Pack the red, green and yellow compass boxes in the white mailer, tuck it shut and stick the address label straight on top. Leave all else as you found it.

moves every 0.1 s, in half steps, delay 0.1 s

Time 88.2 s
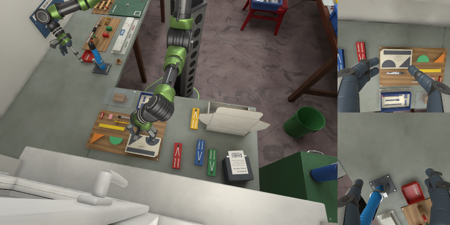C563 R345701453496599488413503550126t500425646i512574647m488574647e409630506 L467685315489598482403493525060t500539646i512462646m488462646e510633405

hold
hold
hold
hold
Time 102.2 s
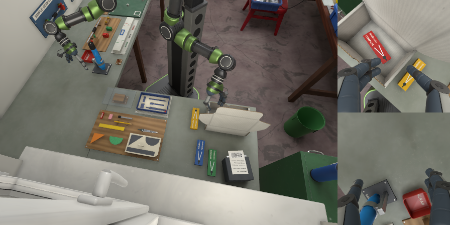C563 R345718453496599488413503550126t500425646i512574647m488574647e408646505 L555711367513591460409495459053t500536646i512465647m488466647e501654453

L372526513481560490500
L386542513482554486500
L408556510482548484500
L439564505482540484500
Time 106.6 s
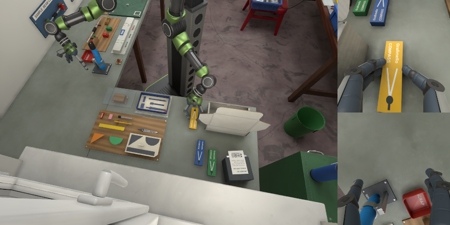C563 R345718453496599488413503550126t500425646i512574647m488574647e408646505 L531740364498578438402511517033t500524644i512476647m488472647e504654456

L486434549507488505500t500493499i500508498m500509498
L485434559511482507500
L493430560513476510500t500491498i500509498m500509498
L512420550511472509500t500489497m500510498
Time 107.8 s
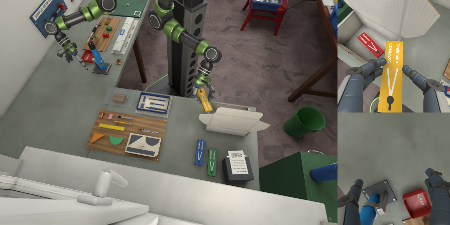C563 R345718453496599488413503550126t500425646i512574647m488574647e408646505 L546708375522584451406504466033t500525645i512477647m488472647e487648465

L605504462495428487500
L606512458495428489500
L604520454495430489500
L594532450497434492500
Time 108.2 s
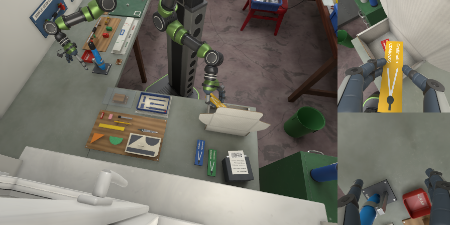C563 R345718453496599488413503550126t500425646i512574647m488574647e408646505 L563708369544582463427509432033t500525645i512477647m488472647e493650464

L580544449497442492500
L558550454499454494500
L539550460498466496500
L521536474
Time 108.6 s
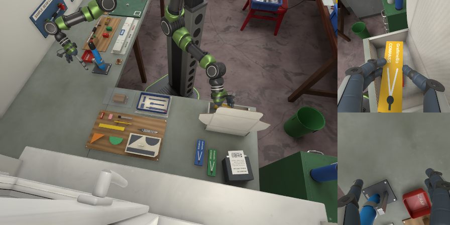C563 R345718453496599488413503550126t500425646i512574647m488574647e408646505 L578715361558579481456511411033t500525645i512477647m488472647e505654456

hold
L504506498500498498500t500491498i500509497m500509498
Lt500493498i500507497m500508498
hold
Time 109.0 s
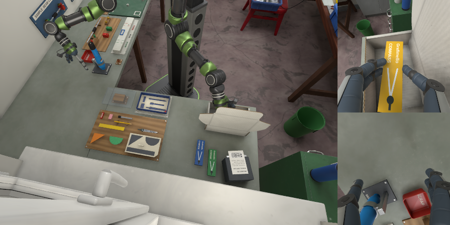C563 R345718453496599488413503550126t500425646i512574647m488574647e408646505 L579718359560579484462511408034t500525645i512477647m488472647e507655454

hold
L502518500t500492498i500507498
L502536500
L502560500
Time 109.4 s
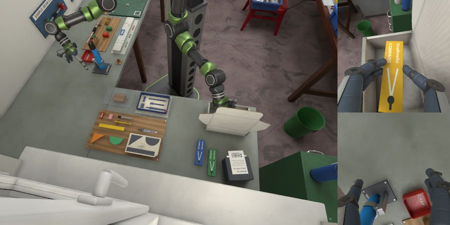C563 R345718453496599488413503550126t500425646i512574647m488574647e408646505 L579718359560578484462511408034t500526645i512477646m488473647e507655454

L502572502
L502572502
L502564502
L502548502
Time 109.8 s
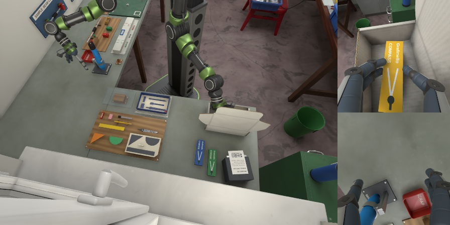C563 R345718453496599488413503550126t500425646i512574647m488574647e408646505 L580729359560578484462511408034t500526645i512477646m488473647e508655452

L502534502
hold
L500508502
hold
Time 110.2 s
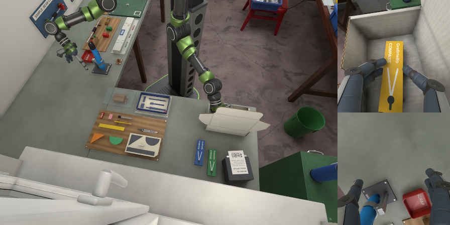C563 R345718453496599488413503550126t500425646i512574647m488574647e408646505 L580736359560578484462511408034t500526645i512477646m488473647e510656450

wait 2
Lt500494499i500505499m500506499
Lt500498500i500502500m500502500
Lt500501500i500499500m500499500
Lt500502500i500498500m500498500
Lt500503500i500496500m500497500
Lt500504500i500495500m500496500
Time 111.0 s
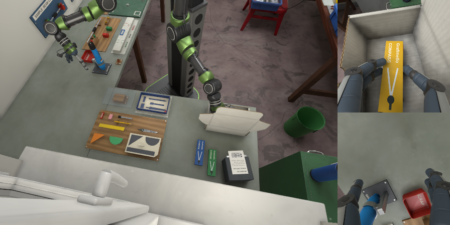C563 R345718453496599488413503550126t500425646i512574647m488574647e408646505 L579736359560578484462511408037t500528645i512476646m488471647e510656450

Lt500507500i500491500m500495500
hold
L502498500m500498500
hold
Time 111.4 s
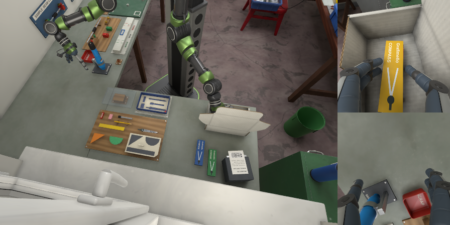C563 R345718453496599488413503550126t500425646i512574647m488574647e408646505 L580736359560578484462511408050t500534645i512468646m488466647e510656450

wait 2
L502496502
L502486502
L502470502
L502446502
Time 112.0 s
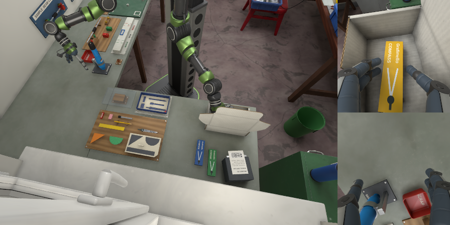C563 R345718453496599488413503550126t500425646i512574647m488574647e408646505 L580735359560578484462511408052t500535645i512466646m488466647e510655450

L500424502
L500408504500500502500
L495398507500498504500
L481396522499498512500
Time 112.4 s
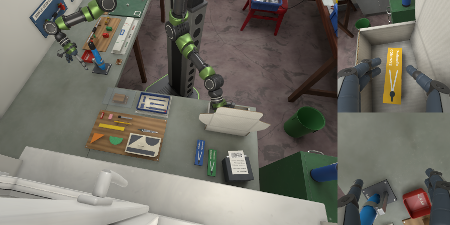C563 R345718453496599488413503550126t500425646i512574647m488574647e408646505 L579723359560578484462511408052t500535645i512466646m488466647e507655454

L464394536498498518500
L440392551497498524500
L419388557497498528500
L402390547499496530500
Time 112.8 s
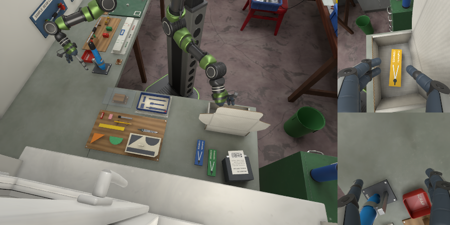C563 R345718453496599488413503550126t500425646i512574647m488574647e408646505 L574708363554583484462507408052t500535645i512466646m488466647e503653459

L394394530500496532500
L391402500501494530500
L393408472503494530500
L398420442503492529500
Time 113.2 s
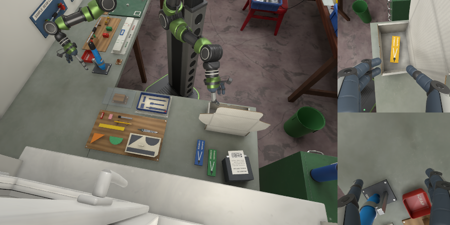C563 R345718453496599488413503550126t500425646i512574647m488574647e408646505 L558691369540590484463500407052t500535645i512466646m488466647e500650468

L407432415503490527500
L416448388501486522500
L427464369502486520500
L441486362502486514500
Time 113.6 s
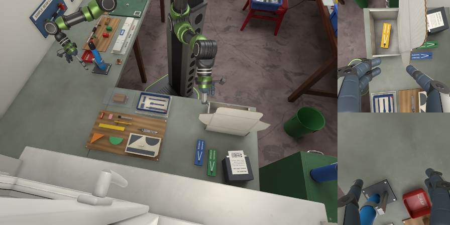C563 R345718453496599488413503550126t500425646i512574647m488574647e408646505 L542679358527595487469497405052t500535645i512466646m488466647e511654460

L459506364501486510500
L483532371500488504500
L502554377500490500500
L521580386501492494500
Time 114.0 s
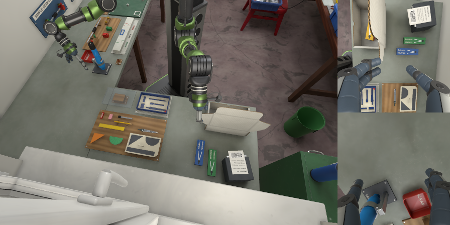C563 R345718452496599488413503550126t500425646i512574647m488574647e408646505 L534679336522597491477496403052t500535645i512466646m488466647e517656438

L535602391501492490500
L544618398499492488500
L549628405499494488500
L554634414499496488500
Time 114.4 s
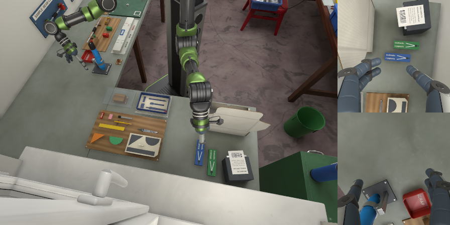C563 R345718453496599488413503550126t500425646i512574647m488574647e408646505 L539696315527596494482499402052t500535645i512466646m488466647e519655420

L557636422501498488500
L556634436501498488500
L550628447501500488500
L540608464501500490500
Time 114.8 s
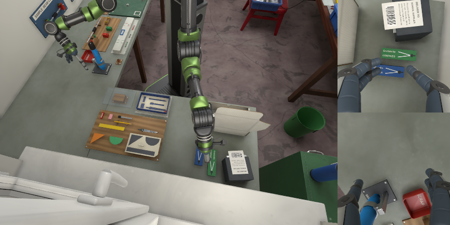C563 R345718453496599488413503550126t500425646i512574647m488574647e408646505 L546715304533594495484501401052t500535645i512466646m488466647e521652409

L529582477
L517550492
L510524499498502498500
hold
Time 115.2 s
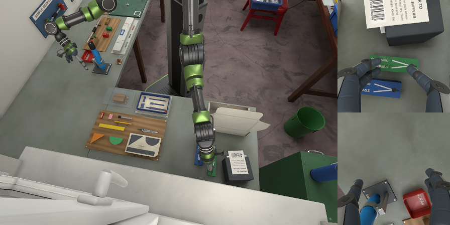C563 R345718452496599488413503550126t500425646i512574647m488574647e408646505 L551730298537593497484503401052t500535645i512466646m488466647e523647398

hold
L502498504500500500500
L500498502
hold
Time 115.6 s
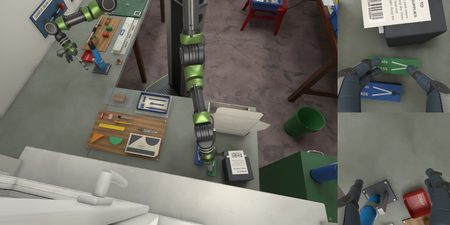C563 R345718453496599488413503550126t500425646i512574647m488574647e408646505 L552731298537593496483502401052t500535645i512466646m488466647e523647397

hold
Lt500504501i500496501m500496501
Lt500522501i500479501m500479501
Lt500541496i500454495m500455495
